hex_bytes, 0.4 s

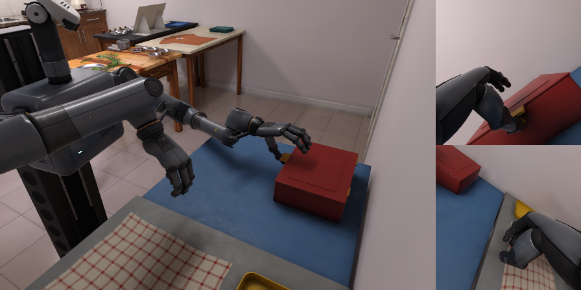R -107 453 551, 0 100 0, 75 0 -66, 21, tips 17 28 123, 25 65 125, 6 65 124, -14 65 121. L 226 489 731, 60 68 -42, -55 74 39, 76, tips 17 0 123, 28 -92 125, 6 -93 125, -17 -93 121. Base. Camera 589, -1 53 85, 100 2 0

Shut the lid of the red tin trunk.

800800800800800800C7A80080080080080080080080080080080080082292C69C7A67FA8063748018137FF800800800800800800800800800800800800
